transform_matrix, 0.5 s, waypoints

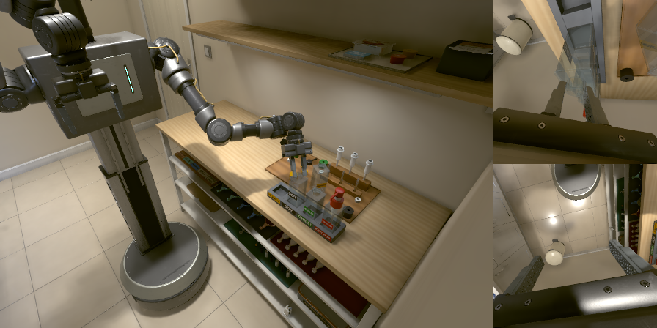R 373 -103 510, 0 0 -100, 0 100 0, 110. L 648 449 177, 51 -30 -81, 48 88 -3, 31. Base. Camera 1085 -205 819, -60 52 -61, 67 74 -2
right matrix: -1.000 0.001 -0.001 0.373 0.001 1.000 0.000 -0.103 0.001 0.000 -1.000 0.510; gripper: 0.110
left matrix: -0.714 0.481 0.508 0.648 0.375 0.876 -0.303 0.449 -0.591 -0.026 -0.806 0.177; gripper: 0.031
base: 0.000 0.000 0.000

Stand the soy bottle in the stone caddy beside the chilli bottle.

right matrix: -1.000 0.001 0.000 0.373 0.001 1.000 0.000 -0.103 0.000 0.000 -1.000 0.510
left matrix: -0.727 0.478 0.493 0.653 0.387 0.878 -0.282 0.444 -0.568 -0.014 -0.823 0.168; gripper: 0.024
